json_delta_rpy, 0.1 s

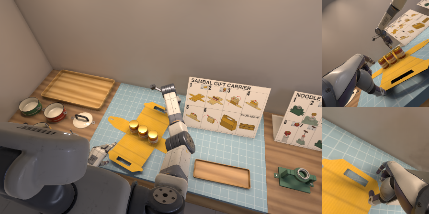R 711 -174 849, -25 10 -96, 90 -34 -27, 37, tips 15 11 114, 15 83 115, 7 43 74, -10 40 66, -22 39 60. L 363 79 889, 60 -22 -77, -72 28 -64, 62, tips 15 5 125, 17 -99 125, 7 -45 92, -10 -38 77, -21 -37 65. Base. Camera -23 -234 1836, 60 9 -80, 15 -99 0

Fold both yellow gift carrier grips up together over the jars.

{"left": {"grip": 1.00, "thumb": {"thumb_x": 0.0, "thumb_y": 1.1, "thumb_z": -0.1}, "index": {"index_x": 0.4, "index_y": -1.5, "index_z": -0.5}, "middle": {"middle_x": -1.0, "middle_y": -13.1, "middle_z": 3.4}, "ring": {"ring_x": 0.2, "ring_y": -22.1, "ring_z": 7.0}, "little": {"little_x": -3.7, "little_y": -26.2, "little_z": 10.1}}}
